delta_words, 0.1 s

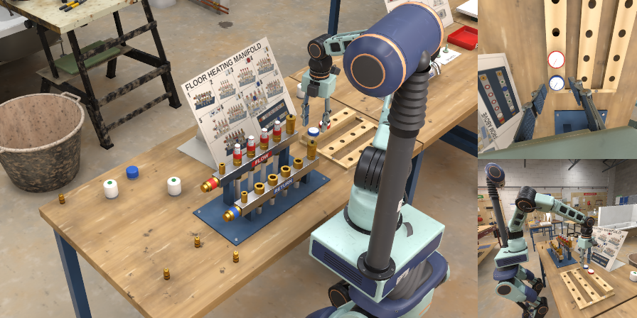R 253 1176 1683, 0 100 0, 85 0 -52, 56. Base. Camera 1253, 0 62 78, 100 0 0

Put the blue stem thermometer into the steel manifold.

R down 1 away 1 tipaway 0
